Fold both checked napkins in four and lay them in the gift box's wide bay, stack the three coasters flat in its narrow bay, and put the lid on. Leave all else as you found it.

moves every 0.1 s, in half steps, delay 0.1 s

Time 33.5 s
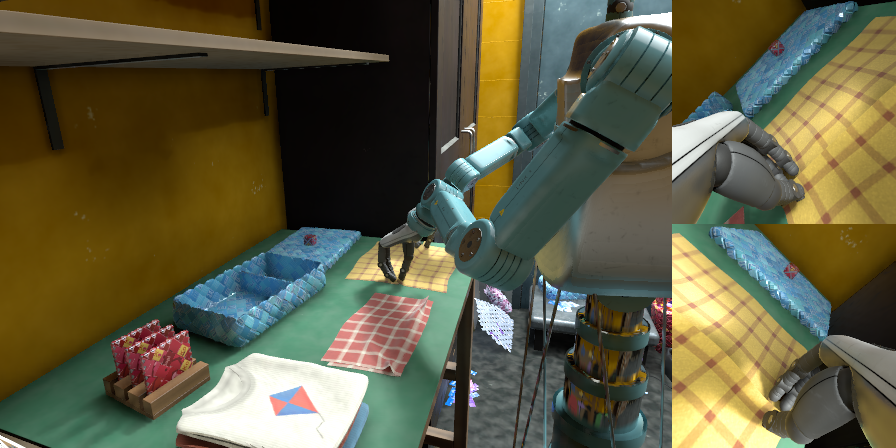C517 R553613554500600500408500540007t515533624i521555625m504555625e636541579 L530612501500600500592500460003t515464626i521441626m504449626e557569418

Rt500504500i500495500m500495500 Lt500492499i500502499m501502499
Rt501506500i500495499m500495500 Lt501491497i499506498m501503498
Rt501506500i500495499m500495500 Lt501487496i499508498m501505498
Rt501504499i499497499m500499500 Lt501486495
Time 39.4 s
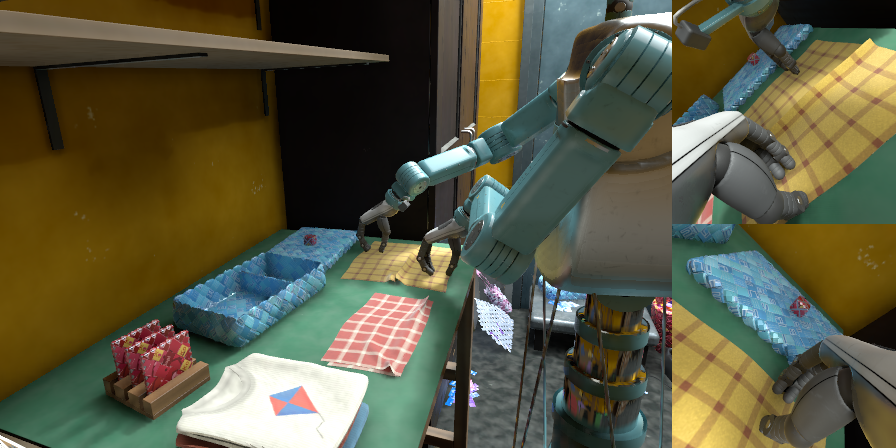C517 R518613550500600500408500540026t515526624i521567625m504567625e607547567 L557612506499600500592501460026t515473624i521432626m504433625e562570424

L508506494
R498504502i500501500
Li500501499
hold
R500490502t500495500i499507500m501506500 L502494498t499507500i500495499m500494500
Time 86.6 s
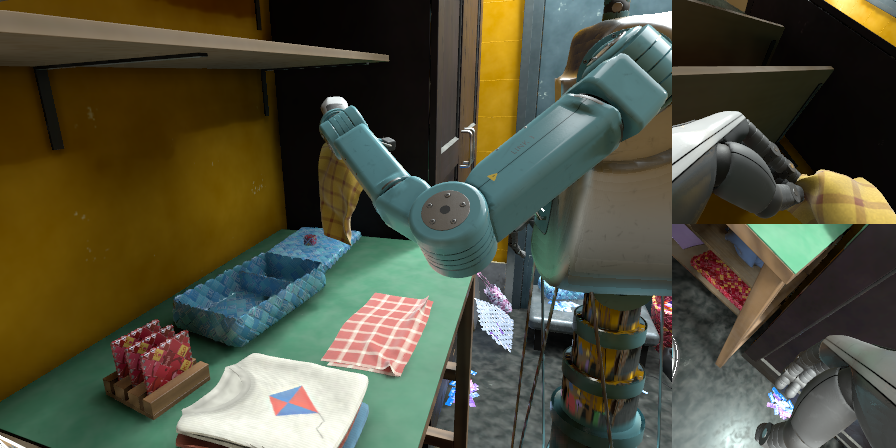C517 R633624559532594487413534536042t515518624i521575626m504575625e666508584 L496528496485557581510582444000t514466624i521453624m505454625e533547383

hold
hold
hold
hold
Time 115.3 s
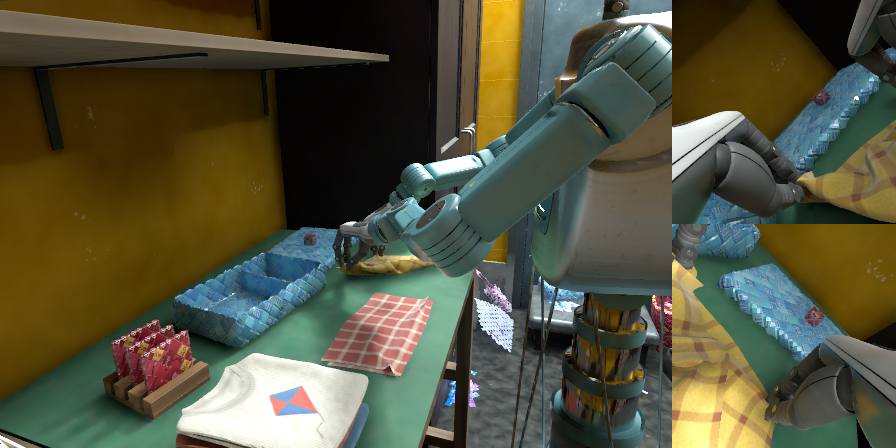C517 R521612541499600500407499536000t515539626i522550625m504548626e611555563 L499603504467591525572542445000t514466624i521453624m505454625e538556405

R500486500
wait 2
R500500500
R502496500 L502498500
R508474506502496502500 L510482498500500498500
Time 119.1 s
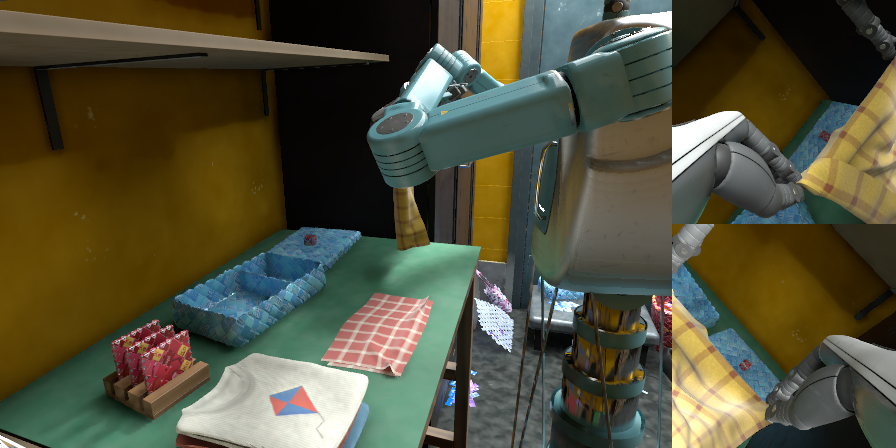C517 R543543549487599503403487521000t515539626i522550625m504548626e627524586 L524542503489599508579514440000t514466624i521453625m505454626e524527422

hold
hold
hold
hold
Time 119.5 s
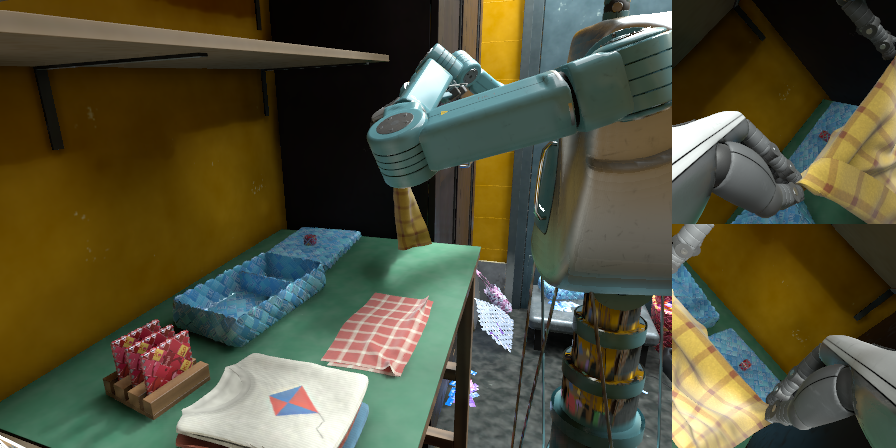C517 R543543549487599503403487521000t515539626i522550625m504548626e627524586 L524542503489599508579514440000t514466624i521453625m505454626e524527422

hold
hold
hold
hold
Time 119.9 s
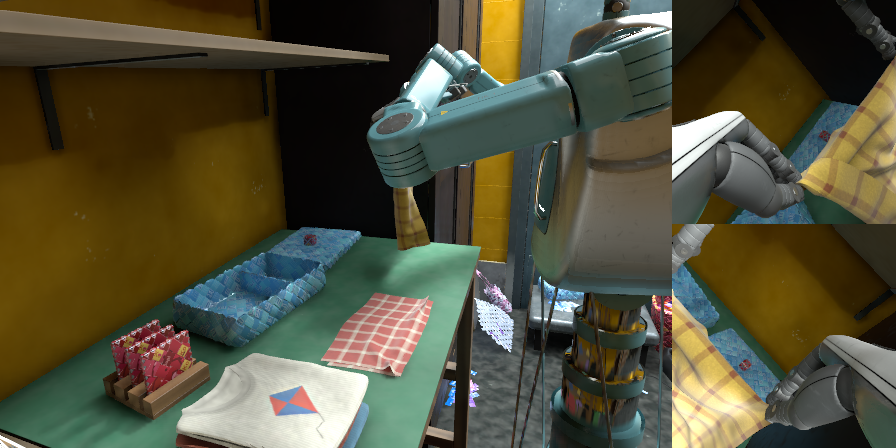C517 R543543549487599503403487521000t515539626i522550625m504548626e627524586 L524542503489599508579514440000t514466624i521453625m505454626e524527422

hold
hold
hold
hold
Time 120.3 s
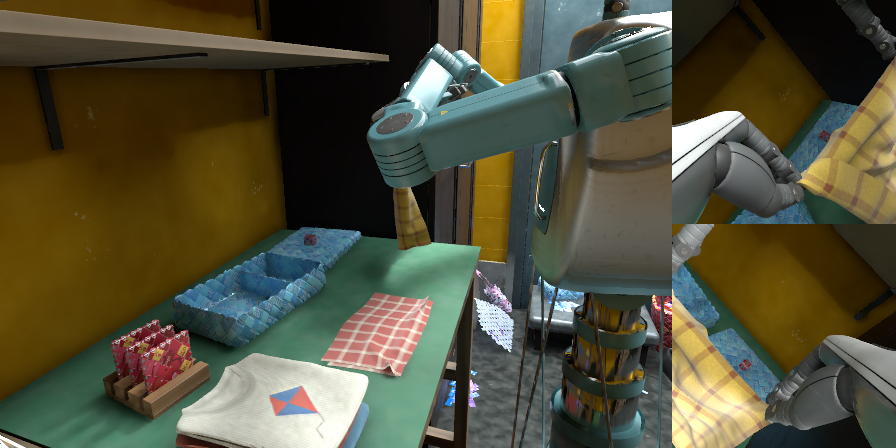C517 R543543549487599503403487521000t515539626i522550625m504548626e627524586 L524542503489599508579514440000t514466624i521453625m505454626e524527422

hold
hold
hold
hold
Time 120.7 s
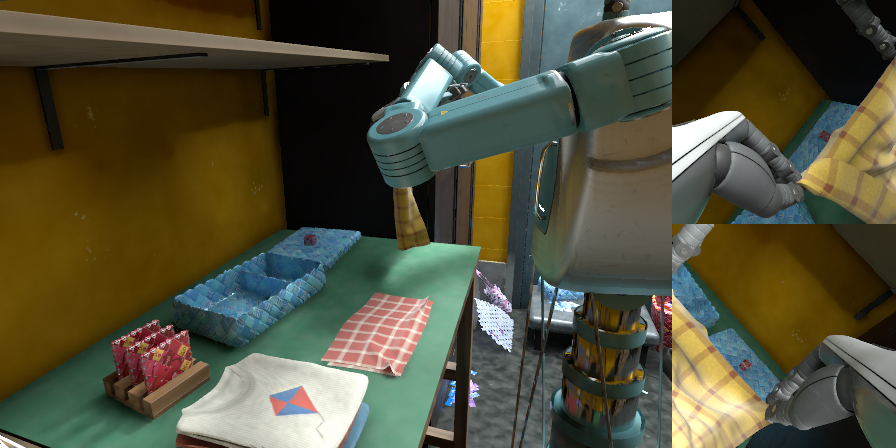C517 R543543549487599503403487521000t515539626i522550625m504548626e627524586 L524542503489599508579514440000t514466624i521453625m505454626e524527422

hold
hold
hold
hold
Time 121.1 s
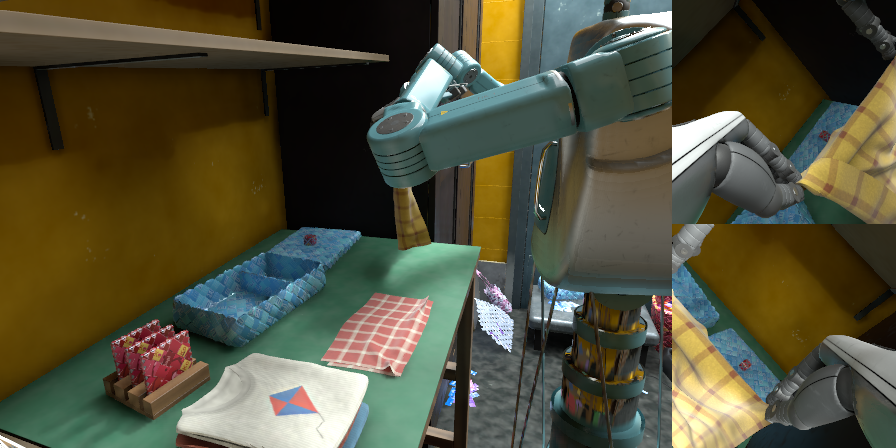C517 R543543549487599503403487521000t515539626i522550625m504548626e627524586 L524542503489599508579514440000t514466624i521453625m505454626e524527422

hold
hold
hold
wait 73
R518502496500496492500 L518502492498514498500
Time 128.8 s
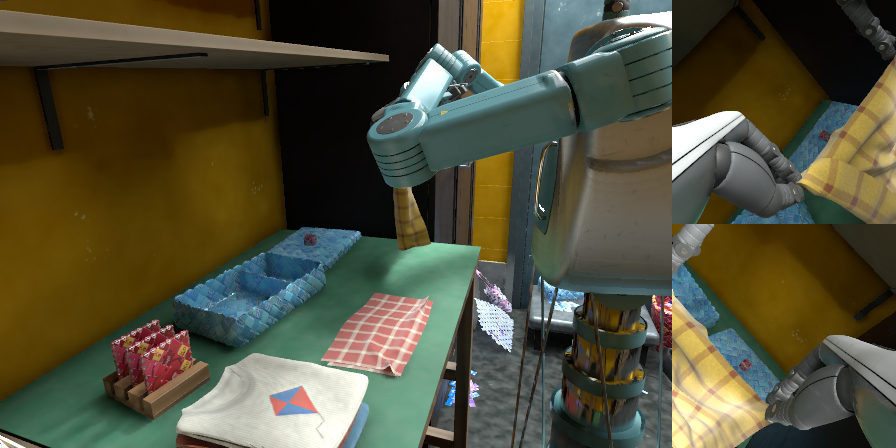C517 R543543549487599503403487521000t515539626i522550625m504548626e627524586 L524542503489599508579514440000t514466624i521453625m505454626e524527422

R536502490498492482500 L536504486496528498500
R546502489498490476500 L546504483494536498500
R546504489498492474500 L548506483494538496500
R546504489496492474500 L546506483494538496500
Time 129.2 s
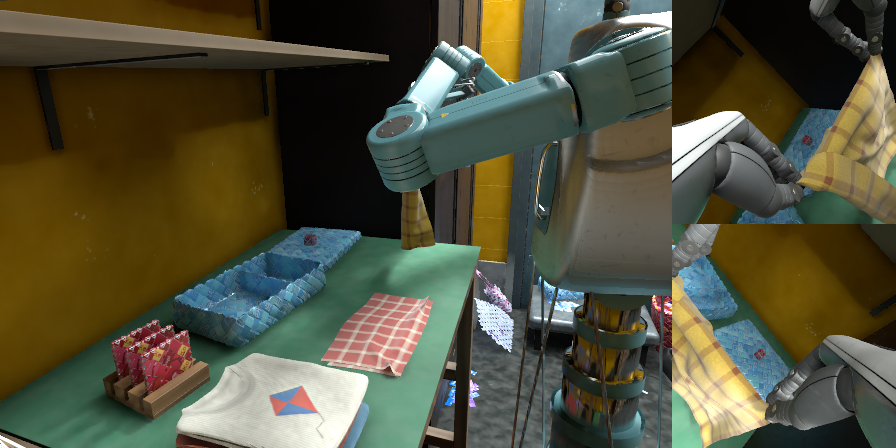C517 R552543546501600501401501515000t515539626i522550626m504548626e628522587 L534543501493599507563510423000t514466624i521453625m505454626e523528418

R546504489496490474500 L546506483494538496500
R546504489496490474500 L548504483494540496500
R546504489498490474500 L548504481494540496500
R546506489498490474500 L546506481492538496500
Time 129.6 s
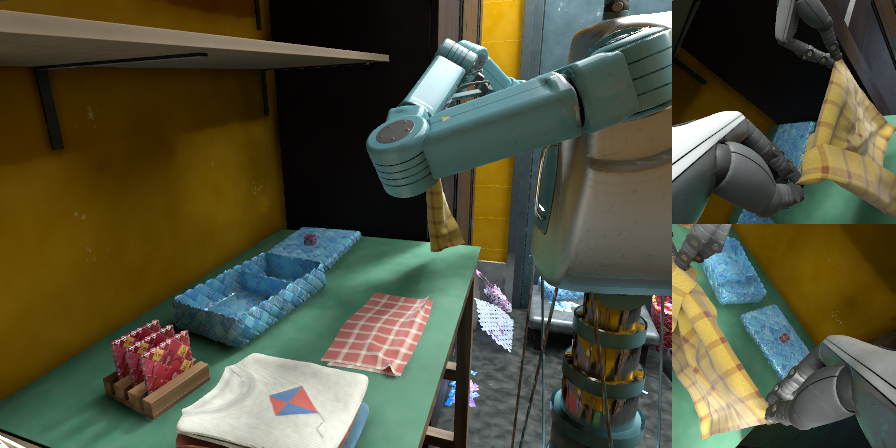C517 R563544544519598500402519508000t515539626i522551626m504548626e627520587 L544543497497600505539506408000t514466624i521452625m505453626e523529415

R546506489496490474500 L546506483492538496500i499507497
R544504489496492476500 L546504485494536496500
R540504489498492478500e500490504 L542504487496532496500
R526502492e500492502 L526502490498520498500e498496496
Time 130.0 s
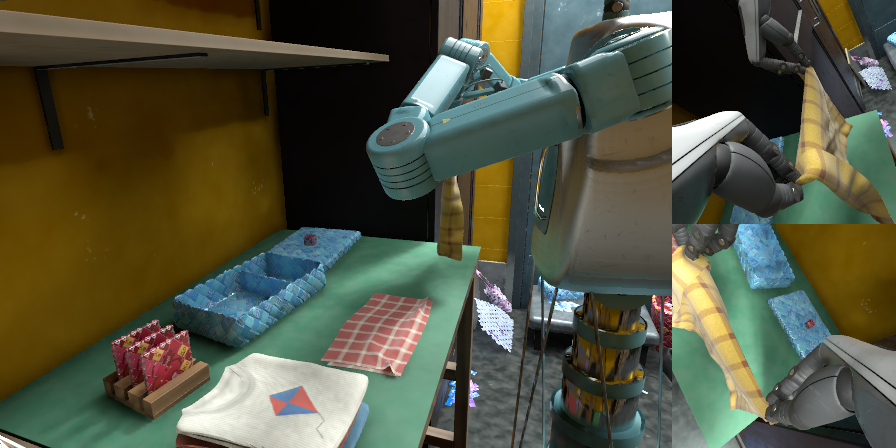C517 R573544541535594500406535501000t515539625i522550626m504548626e627519587 L554544494500600501514501401000t514465624i521451625m505453626e523530414

R508502498500498494500
R500502502
hold
hold
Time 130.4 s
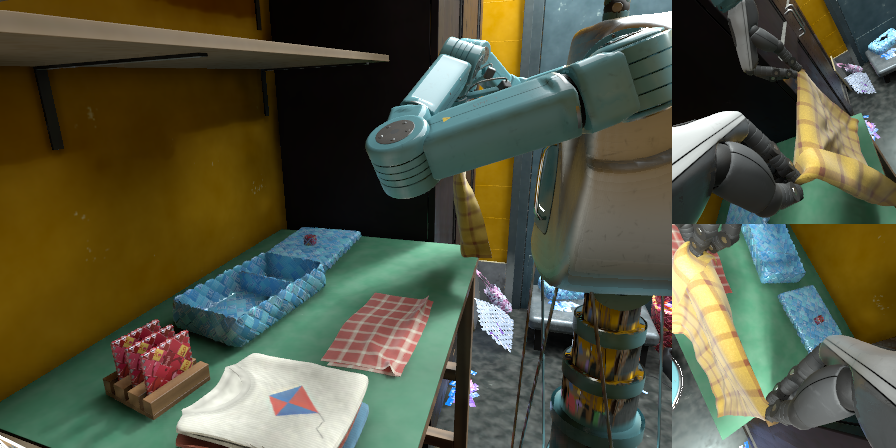C517 R574544541537593500407537500000t515539625i522550626m504548626e627518587 L555544493500600500511500401000t514465624i521451625m505453626e523529414

R500500502
hold
hold
hold
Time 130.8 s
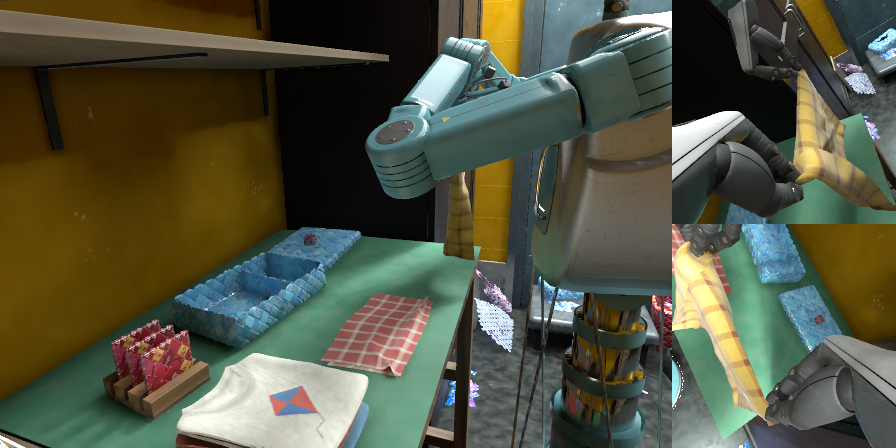C517 R574544541537593500407537500000t515539625i522550626m504548626e627518587 L555544493500600500511500401000t514465624i521451625m505453626e523529414

hold
hold
hold
hold
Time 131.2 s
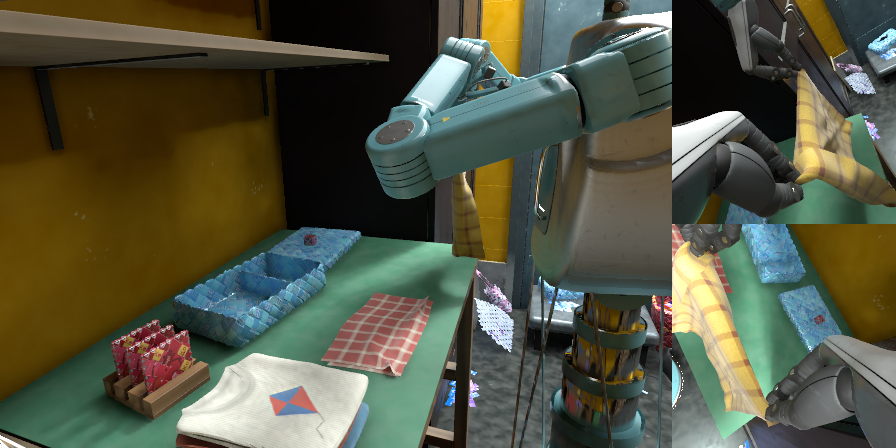C517 R574544541537593500407537500000t515539626i522550626m504548626e627518587 L555544493500600500511500401000t514465624i521451625m505453626e523529414

hold
hold
hold
hold
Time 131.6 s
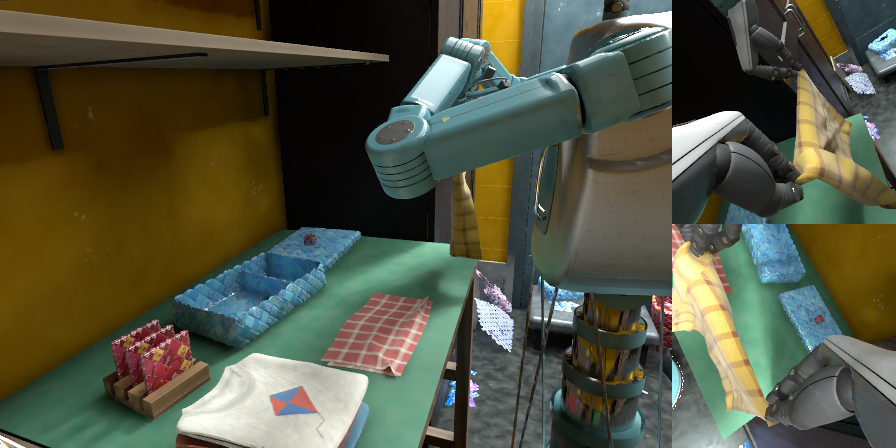C517 R574544541537593500407537500000t515539625i522550626m504548626e627518587 L555544493500600500511500401000t514465624i521451625m505453626e523529414

hold
hold
hold
hold
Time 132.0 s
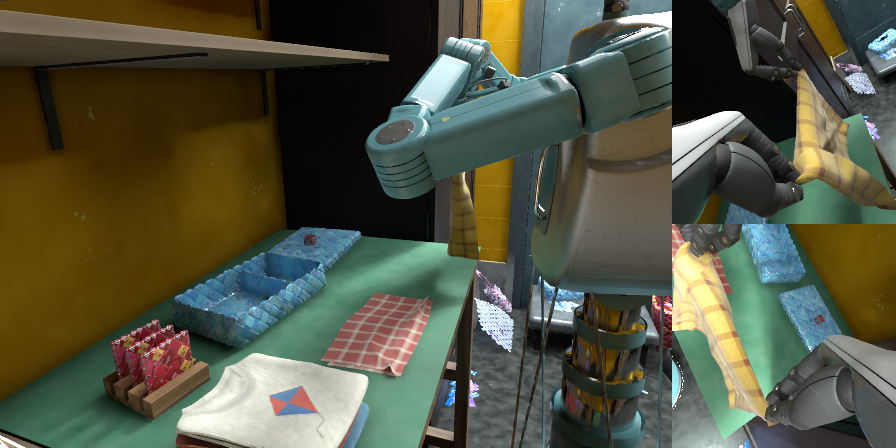C517 R574544541537593500407537500000t515539626i522550626m504548626e627518587 L555544493500600500511500401000t514465624i521451625m505453626e523529414

hold
hold
hold
hold
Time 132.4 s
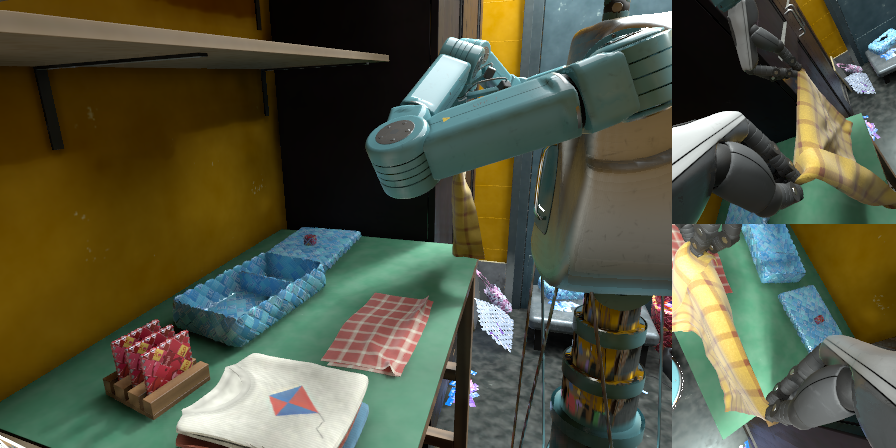C517 R574544541537593500407537500000t515539626i522550626m504548626e627518587 L555544493500600500511500401000t514465624i521451625m505453626e523529414

hold
hold
hold
hold
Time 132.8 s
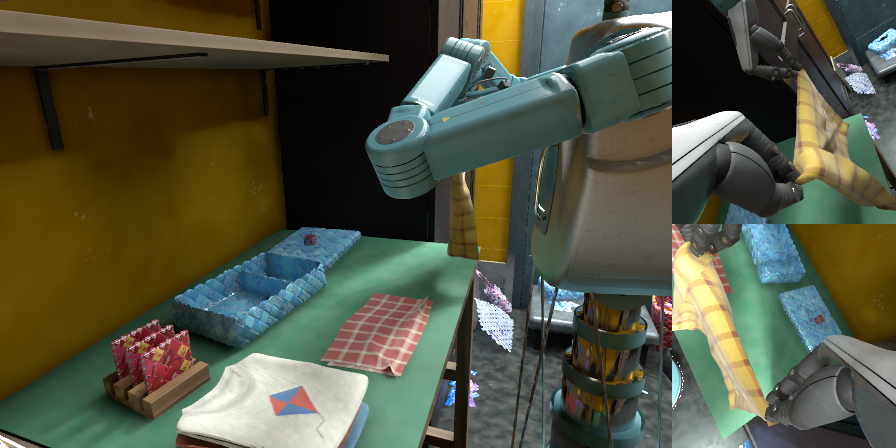C517 R574544541537593500407537500000t515539626i522550626m504548626e627518587 L555544493500600500511500401000t514465624i521451625m505453626e523529414

hold
hold
hold
hold
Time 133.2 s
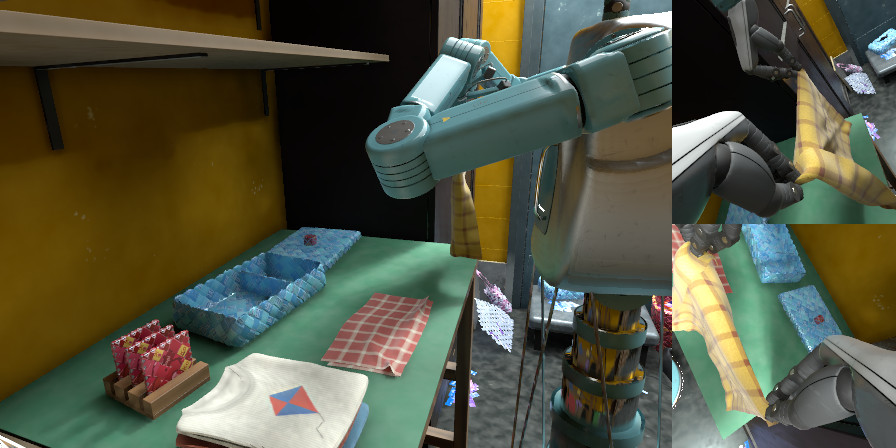C517 R574544541537593500407537500000t515539626i522550626m504548626e627518587 L555544493500600500511500401000t514465624i521451625m505453626e523529414

hold
hold
hold
hold
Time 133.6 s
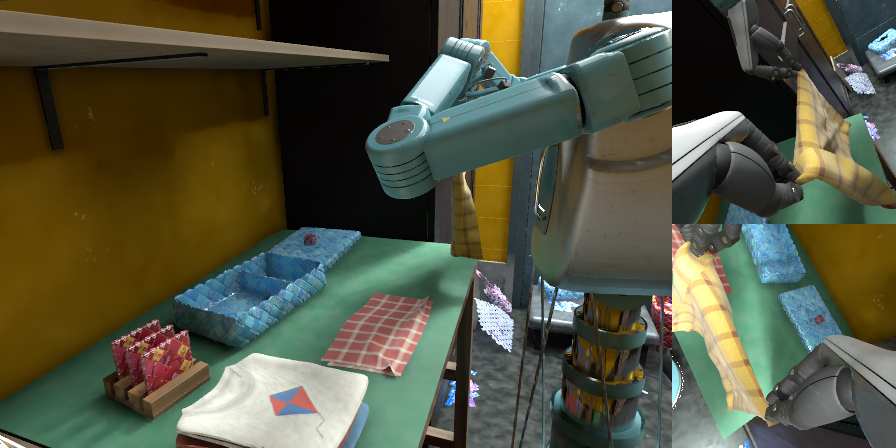C517 R574544541537593500407537500000t515539626i522550626m504548626e627518587 L555544493500600500511500401000t514465624i521451625m505453626e523529414

hold
hold
hold
R494524504 L494524502500520500500
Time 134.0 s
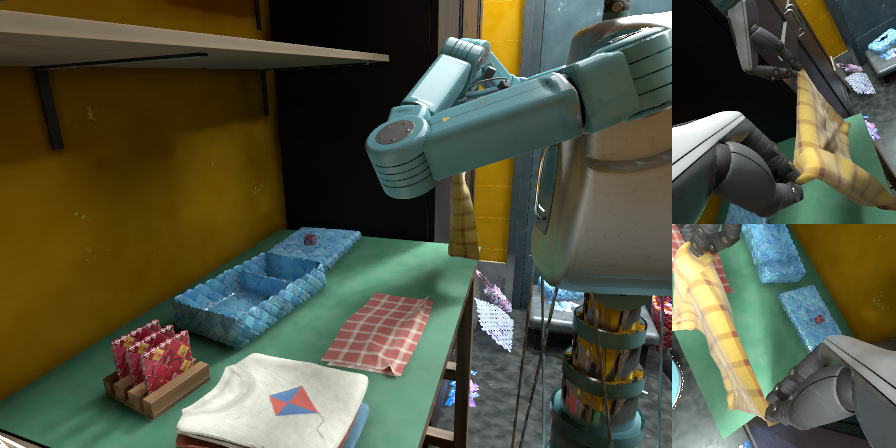C517 R574544541537593500407537500000t515539626i522550626m504548626e627518587 L555544493500600500511500401000t514465624i521451625m505453626e523529414

R488546506500502502500 L488544504500538500500
R478556512504506508500 L474554510500536500500
R466556520508512516500 L464556516500524500500
R458556523512514520500 L456558521500516500500
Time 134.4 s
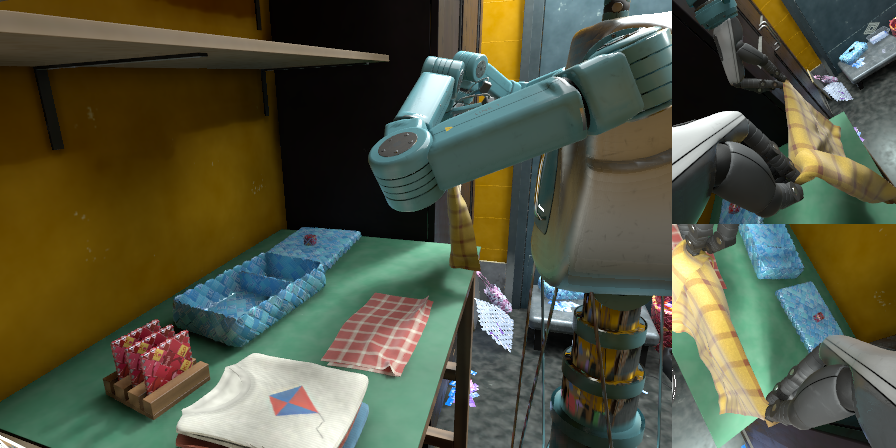C517 R570554543532595501405532505000t515539626i522550626m504548626e630522587 L551554495500600500488500401000t514465624i521451625m505454625e524534409

R454556523514516522500 L450558523500510504500
R450558525514516522500 L446562523500504506500
R448560527516516520500 L444564523502498508500
R446562527516518520500t501515496 L444564525502496508500
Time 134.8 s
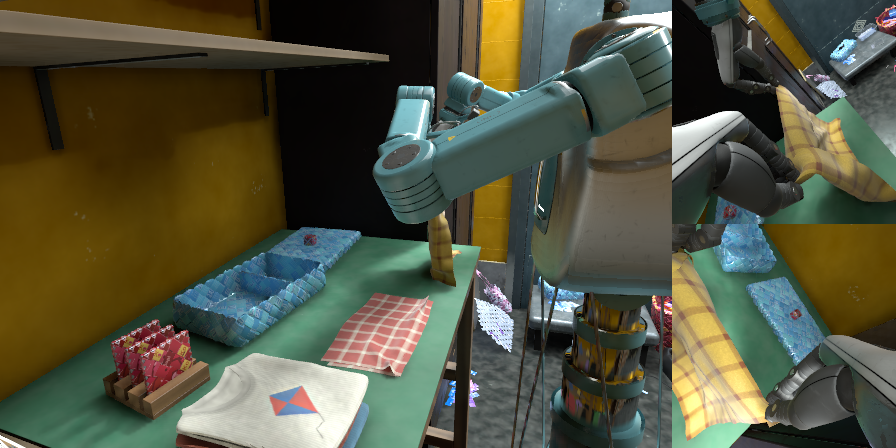C517 R559566548519598507403517518000t515539626i522550626m504548626e630528585 L540566500497600500484500401000t514465624i521450625m505454625e526538409

R446564525516518522500 L442564525502496510500
R446564525518518522500 L442564525502496510500
R446562525518516520500 L444564523502496510500
R446562525516516520500 L444564523502496510500
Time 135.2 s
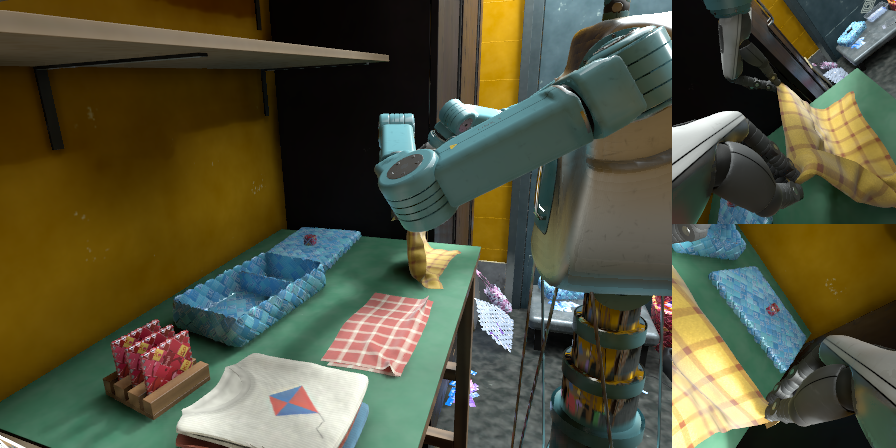C517 R547579553506598517405501531000t515540626i522551626m504548626e626537581 L528578506491600501486500401000t514465624i521451625m505454625e528541411

R446562525516514518500 L444562523502494510500
R448560525512512514500e474532478 L444560523502492512500
R448556525510510510500e472526478 L446558523502492512500
R448554525510508508500 L448556521500490514500
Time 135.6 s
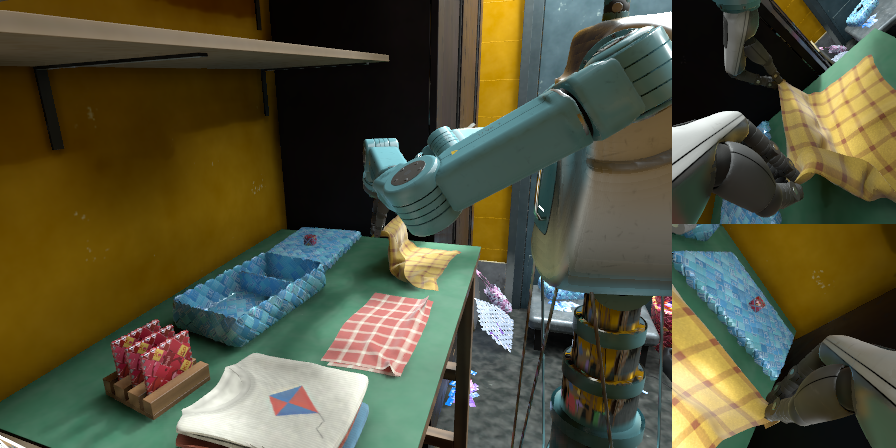C517 R536591558498597525409488539000t515540626i522551626m504548626e621544576 L517590511484599501491500400000t514465624i521451625m505454625e530544416

R450554523508506506500 L448554521500490514500
R450556523508508508500 L448556521502490514500
R450554523508508508500 L448556521502490512500
R456548521508506506500 L452550517500490512500
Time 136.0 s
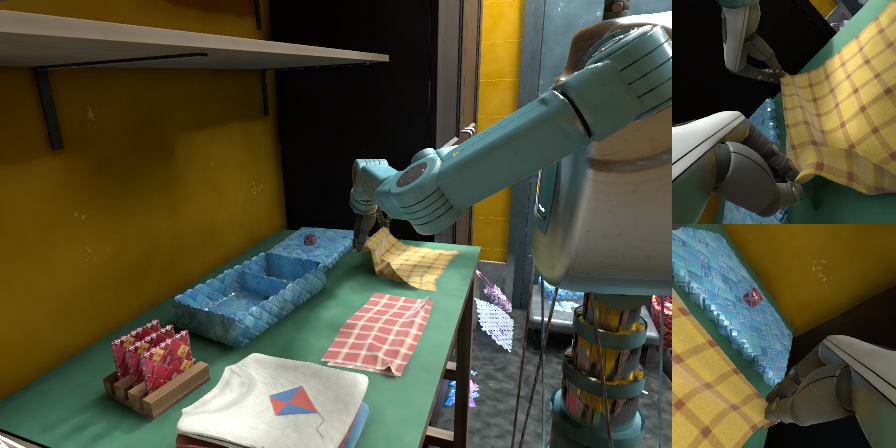C517 R525601563495595530412482544000t515540626i522551626m504548626e615550570 L506601516476597501498500400000t514465624i521451625m505454625e533546423

R460542519 L458544515500492512500
R466536518504502502500 L464538514500492510500
R472530516 L470532510500490508500
R484520510 L480520504
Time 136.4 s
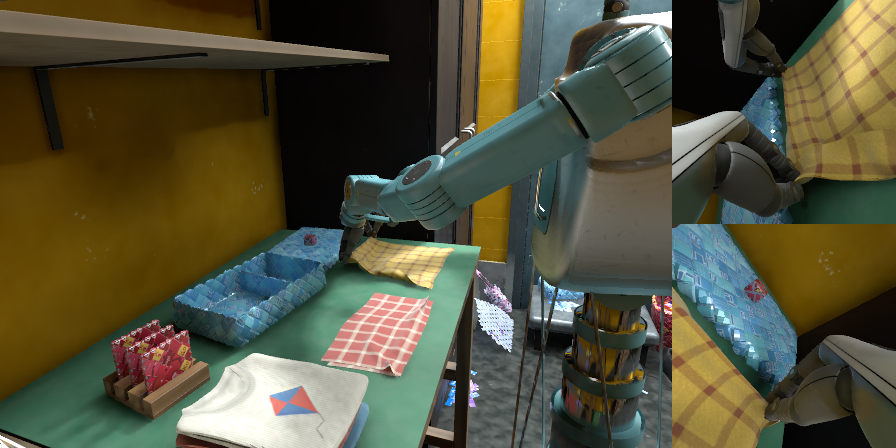C517 R517608566495595532413480545000t516540626i522551626m504548626e609552565 L498608519471596499504500400000t514465624i521451625m505454625e537546431

hold
hold
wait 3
Lt501495499i500503499m499497500
Lt501503500i501491501m499487500
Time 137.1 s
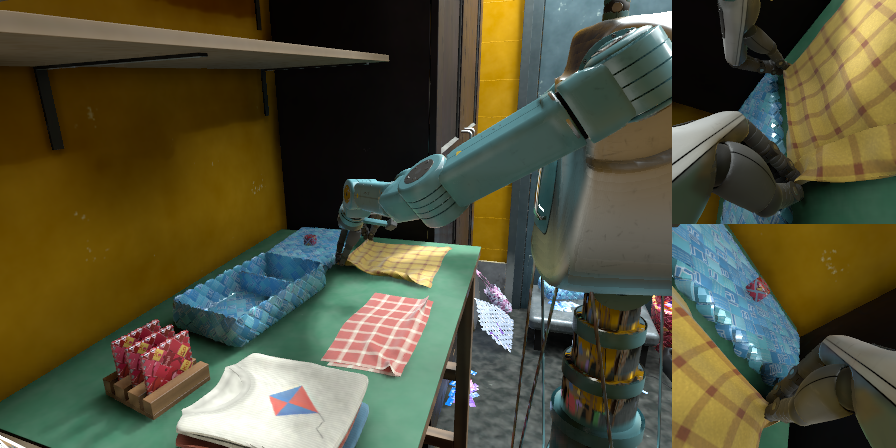C517 R516609567494595532413479545000t516540626i522551626m504548626e609552564 L498608520470595499505500400000t514465624i521451625m505454625e537546431

Lt501508500i500486500m500484500
Li500482501m500485500
L500502500i500488500m500490500
Li500495500m500495500
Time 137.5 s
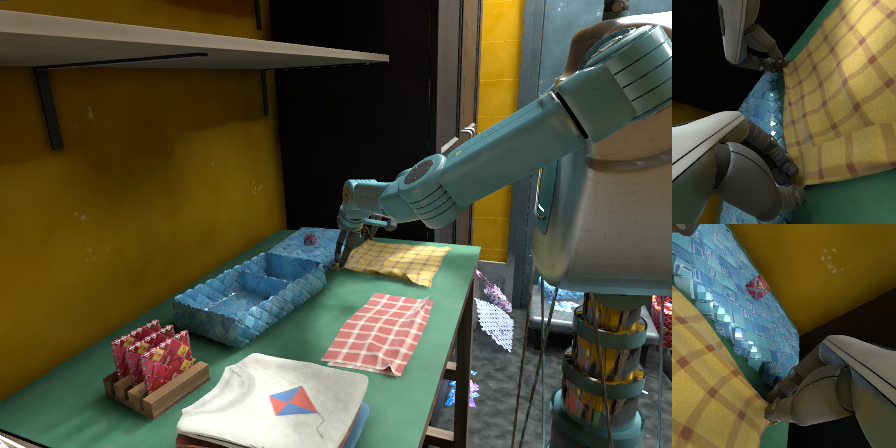C517 R517609567494594532413479545000t515540626i522551626m504548626e609552564 L497609519470595498505500400020t515471624i521435626m504437625e537546431

Li500500499
hold
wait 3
L500498500
L500492492
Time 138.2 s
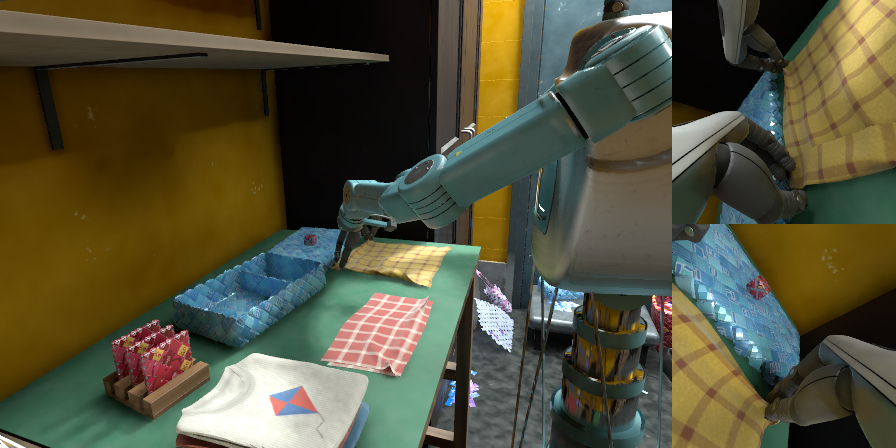C517 R517610567494594532413479545000t515540626i522551626m504548626e609552564 L497609519470595498505500400024t516473624i521434625m504434625e537546431

L498480484500500498500
L504460484500500492500
L512448490500500488500
L528462504502500480500
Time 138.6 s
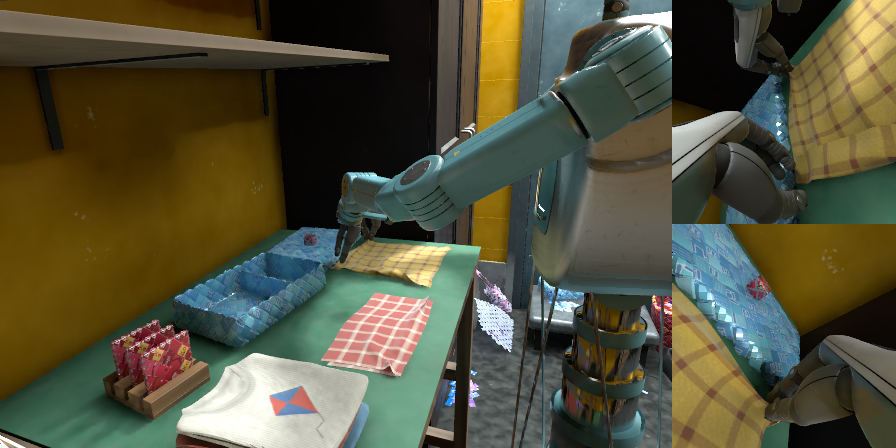C517 R517610567494594532413479545000t515540626i522551626m504548626e609552564 L499602517474597499505500400024t516473624i521434625m504434625e534545426

L538488515500500474500
L530500512500500480500
hold
L500502500
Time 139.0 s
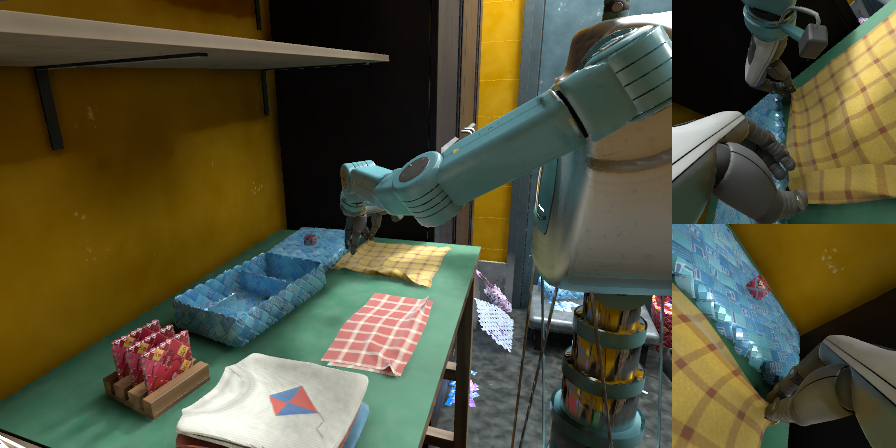C517 R517610567494594532413479545000t515540626i522551626m504548626e609552564 L505600519486599499505500400024t516473624i521434625m504434625e534544428

hold
hold
L496520502498486490500
L494540502494474480500
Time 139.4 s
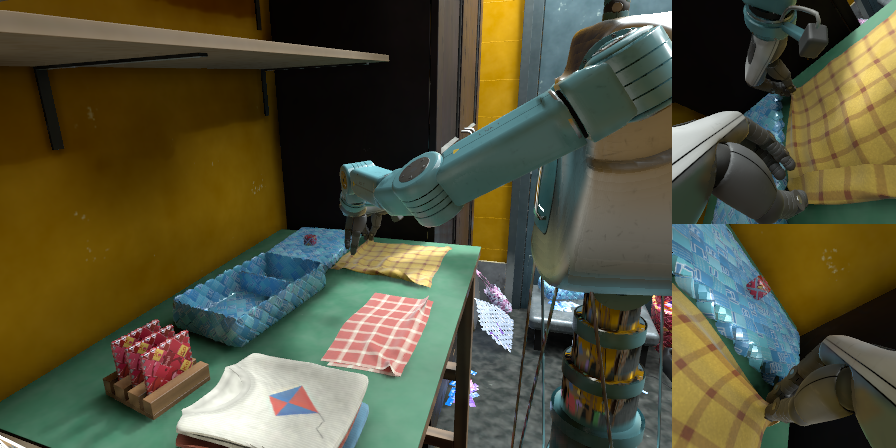C517 R517610567494594532413479545000t515540626i522551626m504548626e609552564 L504602519489599499509499400024t516473624i521434625m504434625e535544429

L494548500494474480500
L496540500496482484500e510492526
L496532500498490492500e504490520
L496524500e504494514
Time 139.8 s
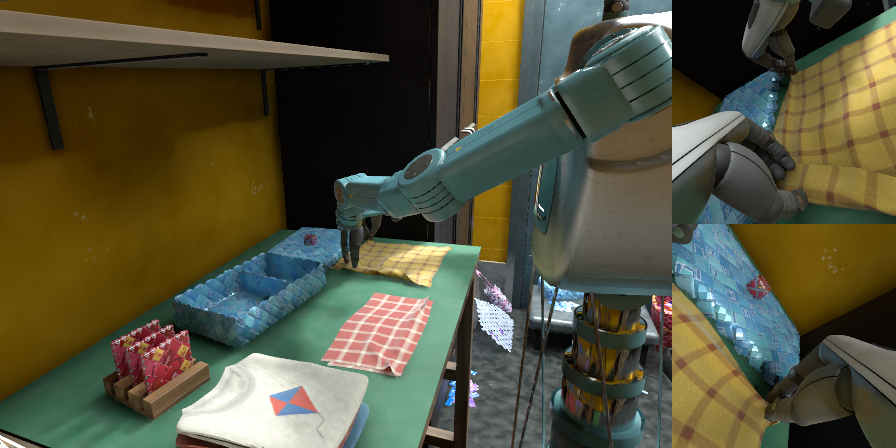C517 R517610567494594532413479545000t515540626i522551626m504548626e609553564 L504610519502600495522494403024t516473624i521434625m504434625e537544435

L500516500
hold
hold
hold
hold
